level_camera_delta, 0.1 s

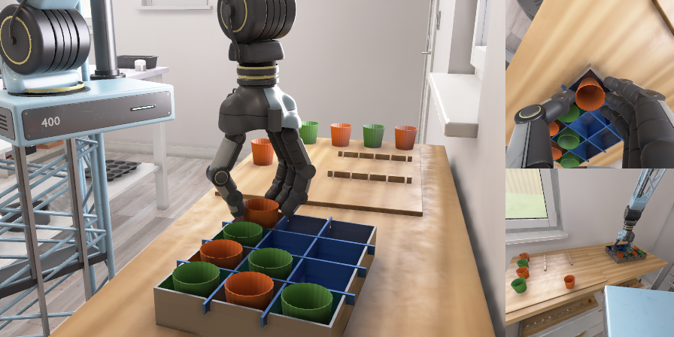R 10 276 739, 2 100 1, 92 -2 38, 49, tips 0 -36 175, 30 32 178, 0 36 178, -30 33 178. Camera 356, 0 29 96, 100 0 0

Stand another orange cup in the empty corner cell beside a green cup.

R500506500500500500498i500500500r500500500
